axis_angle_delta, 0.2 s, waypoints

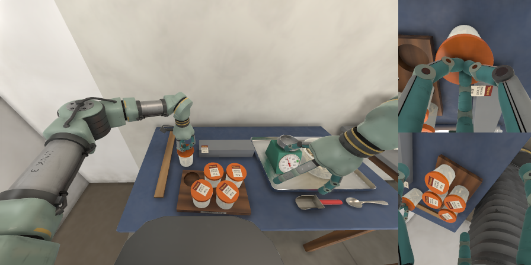R 336 -292 1023, 21 22 -95, -97 13 -19, 142, tips 0 -83 146, 71 41 147, -71 41 146. L 558 67 890, 1 0 -100, 87 50 0, 0, tips 0 5 145, 8 -4 145, -8 -4 145. Base. Head 0 40. Camera 108 -2 1369, 76 0 -65, 0 -100 0

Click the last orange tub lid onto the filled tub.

right position: 0.1 0.0 -0.1; rotation: -0.47 0.88 0.05 0.1; thumb: 0.0 0.0 0.0; index: 0.0 0.0 0.0; middle: 0.0 0.0 0.0
left position: 0.0 0.1 -1.4; rotation: -0.24 0.40 0.88 0.6; thumb: 0.0 -0.2 -0.1; index: -1.6 0.6 -0.8; middle: 1.7 0.6 -1.0
base: 0.0 0.1 0.0
head: 0.1 0.0
